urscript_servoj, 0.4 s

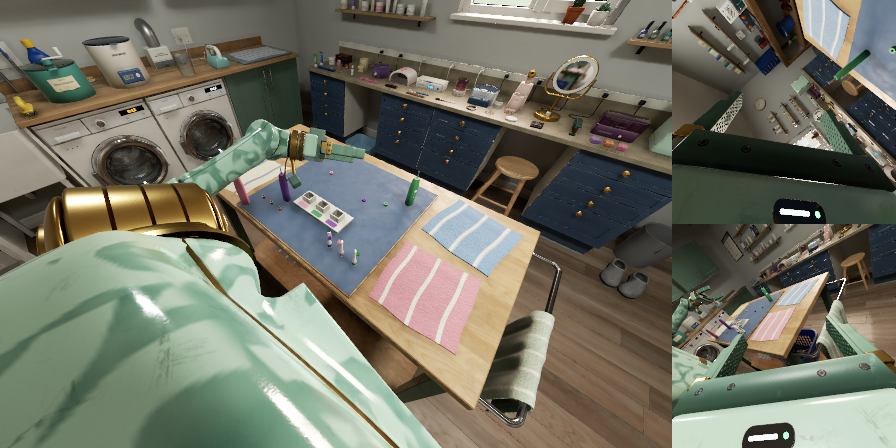R joints -44 26 40 126 -76 70 -82, 279 -329 209, 69 71 -14, 65 -69 -32, 110. L joints -20 55 32 110 136 -55 -7, 437 403 298, 75 -63 -19, 42 68 -60, 110. Torso joints 426. Base. Camera 89 60 601, 43 50 -75, 76 -65 0
servoj([-0.7600, 0.4534, 0.6932, 2.1905, -1.3342, 1.2154, -1.4242]) # right
rq_move(0) # right
servoj([-0.3542, 0.9580, 0.5635, 1.9187, 2.3698, -0.9616, -0.1259]) # left
rq_move(0) # left
set_torso([0.426])
set_base([0.000, 0.000, 0.0000])

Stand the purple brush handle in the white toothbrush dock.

servoj([-0.4165, 1.0882, 0.6084, 1.9399, 2.2909, -1.4560, 0.4875]) # left
